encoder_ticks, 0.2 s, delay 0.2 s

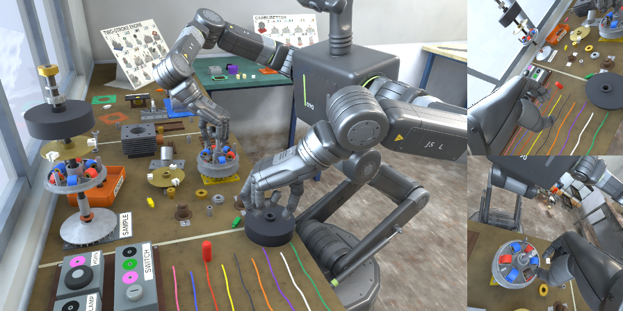R joints 125 13 -115 76 -25 81 82, 459 2 125, 0 0 -100, -83 55 0, 11, tips 15 28 124, 15 65 126, 7 43 74, -9 40 66, -22 39 60. L joints 135 75 -109 97 112 -67 -19, 507 368 175, 0 0 -100, -77 64 0, 34, tips 15 -22 125, 24 -71 126, 6 -71 125, -10 -41 66, -21 -39 60. Torso joints 164. Base. Camera 779 758 555, -39 -78 -50, -90 44 1
3469,2194,735,2910,1765,2973,2975,11,15,28,124,15,65,126,7,43,74,-9,40,66,-22,39,60,3582,2906,809,3157,3317,1282,1829,34,15,-22,125,24,-71,126,6,-71,125,-10,-41,66,-21,-39,60,164,0,0,2048

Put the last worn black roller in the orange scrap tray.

3526,2287,663,3034,1794,2747,3182,11,15,28,124,15,65,126,7,43,74,-10,40,65,-21,39,60,3581,2906,809,3155,3318,1283,1827,34,15,-22,125,24,-70,126,6,-70,125,-10,-41,66,-21,-39,60,164,0,0,2048
